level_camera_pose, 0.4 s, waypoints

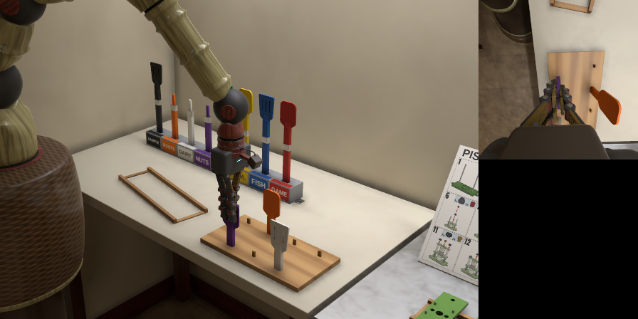R -22 782 1397, -1 100 0, 68 0 74, 3. Base. Camera 889, 0 42 91, 100 0 0
R495695599499600500568500574003 B500500500

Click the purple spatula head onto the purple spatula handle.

R494684601499600500568500574000
